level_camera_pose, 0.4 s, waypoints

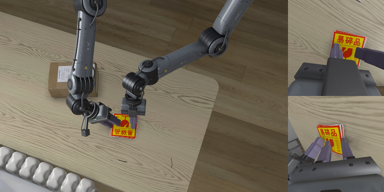R -128 1298 528, 57 82 -5, -81 58 7, 32. L -48 1303 525, -3 91 -42, -100 0 8, 0. Camera 1325, 0 89 45, 100 0 0
R468824382557582495419558507032 L488826381497591458400500508000

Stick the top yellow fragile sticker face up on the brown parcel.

R467824382557582495419558507032
